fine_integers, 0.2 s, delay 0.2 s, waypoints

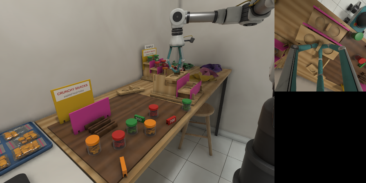R 454 -384 155, -2 -4 -100, -5 100 -4, 6, tips 0 -16 199, 5 4 197, -6 4 197. Base. Camera 73 414 370, 62 -70 -36, -76 -65 -6
45441,-38393,15547,806,-31213,634,649,0,-1551,19887,549,379,19709,-552,387,19715,0,0,0

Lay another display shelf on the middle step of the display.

45181,-38403,14453,757,-31233,559,0,0,345,19194,228,-894,19382,-234,-886,19322,-3,-23,1
